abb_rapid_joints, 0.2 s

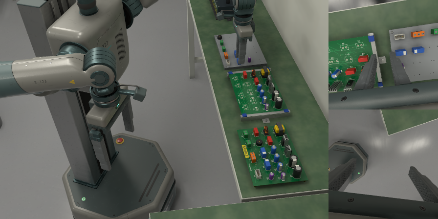R joints 7 123 10 116 128 -90 27, 386 -463 267, 0 0 -100, 0 -100 0, 128. L joints 115 48 -112 114 -77 80 89, 546 258 75, 1 0 -100, -45 89 0, 31. Torso joints 599. Base. Camera 805 -1031 1039, -32 65 -69, 93 37 -7
T_ROB_R: MoveAbsJ [7.2,123.3,10.4,116.4,127.6,-90.0,27.4], vmax, fine, tool0;
T_ROB_R: g_MoveTo 128.0;
T_ROB_L: MoveAbsJ [114.8,48.1,-112.0,114.3,-76.8,80.4,88.6], vmax, fine, tool0;
T_ROB_L: g_MoveTo 31.0;
Set_torso [599.0];
Set_base [0.0,0.0,0.0];

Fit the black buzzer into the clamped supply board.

T_ROB_R: MoveAbsJ [7.1,123.3,10.4,116.4,127.6,-90.0,27.4], vmax, fine, tool0;
T_ROB_L: MoveAbsJ [117.1,56.8,-113.4,119.9,-77.7,82.7,85.9], vmax, fine, tool0;
Set_base [-0.1,0.0,0.0];
